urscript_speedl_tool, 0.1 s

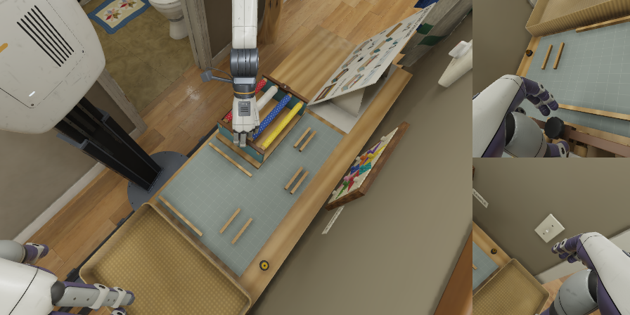R -178 283 -28, 0 100 0, 90 0 -44, 96, tips 15 -12 123, 21 106 124, 4 106 125, -13 107 122, -28 104 102. L -1 663 344, -1 100 0, -2 0 100, 43, tips 15 -18 125, 24 -76 125, 7 -76 126, -10 -40 66, -21 -39 59. Base. Camera 802, -2 93 37, 100 2 0

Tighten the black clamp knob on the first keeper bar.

speedl(in_tool([0.000, 0.000, 0.000, 0.00, 0.00, 0.00]), a=5) # right
rq_move(0) # right
set_thumb([0.000, 0.000, 0.000]) # right
set_index([0.000, 0.000, 0.000]) # right
set_middle([0.000, 0.000, 0.000]) # right
set_ring([0.000, 0.000, 0.000]) # right
set_little([0.000, 0.000, 0.000]) # right
speedl(in_tool([-0.004, -0.001, -0.001, 0.00, -0.02, -0.43]), a=5) # left
rq_move(140) # left
set_thumb([0.000, 0.000, 0.000]) # left
set_index([0.000, 0.000, 0.000]) # left
set_middle([0.000, 0.000, 0.000]) # left
set_ring([0.000, 0.000, 0.000]) # left
set_little([0.000, 0.000, 0.000]) # left
set_base([0.000, 0.000, 0.00])
